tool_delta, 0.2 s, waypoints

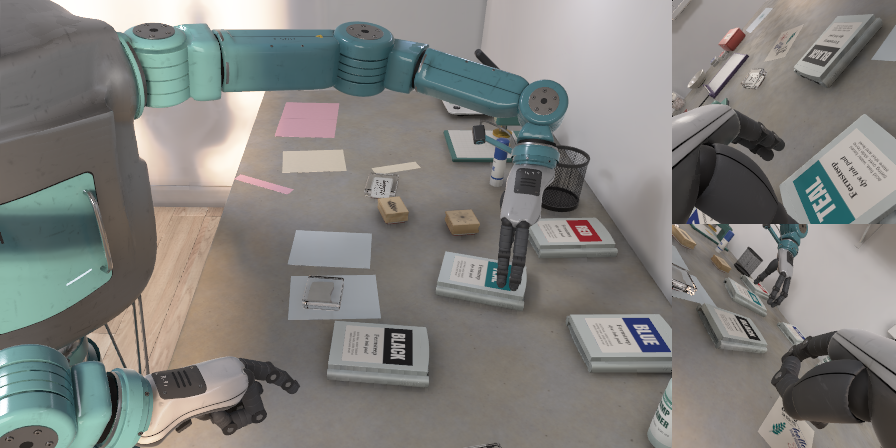R -93 496 387, 30 94 16, 83 -34 45, 0, tips 33 78 95, 29 110 121, 5 40 64. L 253 516 711, 0 100 -2, 28 2 96, 96, tips 15 10 124, 21 -104 125, 4 -105 125. Camera 575, 0 54 84, 100 0 0

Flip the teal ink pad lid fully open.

R500500500t500500500i500499500m500500500 L495501512500500500500t500499500i500502500m500502500
